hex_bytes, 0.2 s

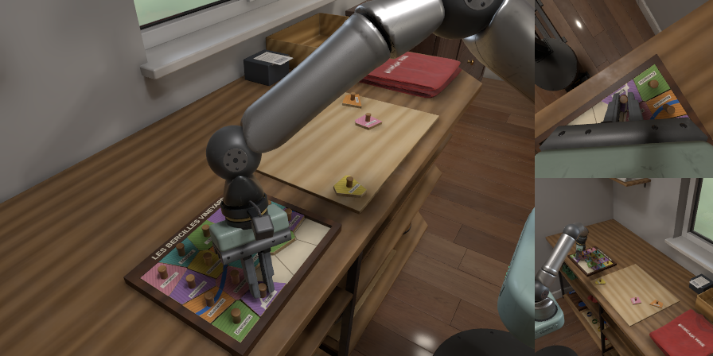R -32 513 405, 12 95 -28, -90 -1 -43, 14. Camera 555, -3 60 80, 100 4 0

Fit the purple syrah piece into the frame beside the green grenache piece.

7FC805823800800800FF2
